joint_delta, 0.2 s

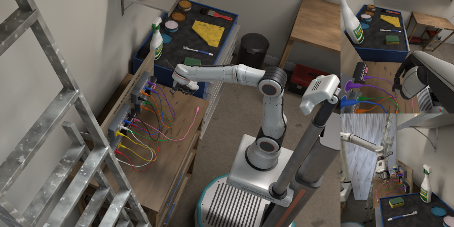R joints 2 7 109 -53 73 113, 594 -127 184, 38 8 -92, -38 -90 -23, 0, tips 24 57 155, 26 76 158, 9 61 105, -14 57 93, -30 56 84. Torso joints 517. Base. Camera 177 1174 1737, 20 -58 -79, -92 -38 5

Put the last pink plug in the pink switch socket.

R472502548437559641501t502512493i503487492m500500497r500501497l500500497 B500500500
